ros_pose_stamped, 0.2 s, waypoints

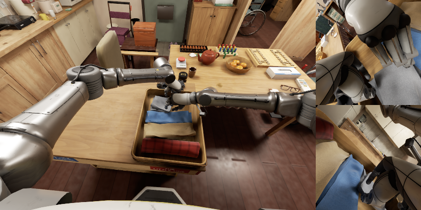R 595 -37 42, 20 35 -91, 1 93 36, 14, tips 15 29 134, 17 72 135, 7 47 80, -11 43 71. L 697 -36 42, 17 24 -95, 0 97 24, 14, tips 15 -30 134, 16 -72 136, 6 -47 80, -11 -44 72. Base. Camera 134 3 638, 63 4 -78, 7 -100 0
right_pose: {position: {x: 0.5954, y: -0.0367, z: 0.0420}, orientation: {x: 0.025, y: 0.978, z: 0.183, w: 0.095}}
right_gripper: {position: 0.0144}
right_thumb: {thumb_x: 0.0150, thumb_y: 0.0291, thumb_z: 0.1343}
right_index: {index_x: 0.0165, index_y: 0.0720, index_z: 0.1354}
right_middle: {middle_x: 0.0071, middle_y: 0.0474, middle_z: 0.0805}
right_ring: {ring_x: -0.0108, ring_y: 0.0433, ring_z: 0.0713}
left_pose: {position: {x: 0.6966, y: -0.0359, z: 0.0421}, orientation: {x: 0.011, y: 0.989, z: 0.123, w: 0.087}}
left_gripper: {position: 0.0138}
left_thumb: {thumb_x: 0.0151, thumb_y: -0.0296, thumb_z: 0.1341}
left_index: {index_x: 0.0163, index_y: -0.0722, index_z: 0.1357}
left_middle: {middle_x: 0.0063, middle_y: -0.0468, middle_z: 0.0797}
left_ring: {ring_x: -0.0109, ring_y: -0.0442, ring_z: 0.0723}
base: {forward: 0.0000, left: 0.0000, turn_left: 0.000}

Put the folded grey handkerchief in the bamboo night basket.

right_pose: {position: {x: 0.5946, y: -0.0429, z: 0.0576}, orientation: {x: 0.023, y: 0.981, z: 0.167, w: 0.096}}
right_gripper: {position: 0.0142}
right_thumb: {thumb_x: 0.0153, thumb_y: 0.0292, thumb_z: 0.1343}
right_index: {index_x: 0.0164, index_y: 0.0725, index_z: 0.1354}
right_middle: {middle_x: 0.0070, middle_y: 0.0475, middle_z: 0.0807}
right_ring: {ring_x: -0.0108, ring_y: 0.0439, ring_z: 0.0706}
left_pose: {position: {x: 0.6957, y: -0.0365, z: 0.0578}, orientation: {x: 0.006, y: 0.991, z: 0.106, w: 0.082}}
left_gripper: {position: 0.0136}
left_thumb: {thumb_x: 0.0154, thumb_y: -0.0296, thumb_z: 0.1341}
left_index: {index_x: 0.0161, index_y: -0.0717, index_z: 0.1356}
left_middle: {middle_x: 0.0062, middle_y: -0.0470, middle_z: 0.0800}
left_ring: {ring_x: -0.0109, ring_y: -0.0432, ring_z: 0.0713}
base: {forward: 0.0000, left: -0.0002, turn_left: 0.000}
